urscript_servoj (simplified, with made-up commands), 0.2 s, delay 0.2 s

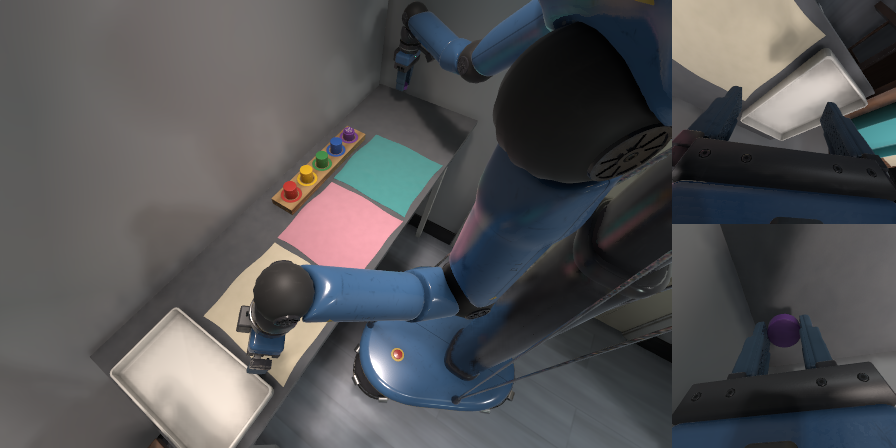R joints 34 33 59 0 -92 -35, 533 -528 68, 0 -1 -100, 0 100 -1, 37. L joints 47 -12 133 4 -103 -12, 311 444 158, 27 19 -95, -56 83 0, 94. Torso joints 713. Base. Camera 107 490 748, 33 -46 -83, -82 -58 -1
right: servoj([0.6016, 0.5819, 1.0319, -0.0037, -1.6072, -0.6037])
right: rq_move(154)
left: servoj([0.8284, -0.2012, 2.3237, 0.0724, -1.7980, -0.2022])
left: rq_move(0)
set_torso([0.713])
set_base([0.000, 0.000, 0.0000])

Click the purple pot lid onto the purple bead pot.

right: servoj([0.4907, 0.4849, 1.2724, -0.0040, -1.7547, -0.4939])
right: rq_move(176)
set_base([0.000, 0.000, 0.0002])
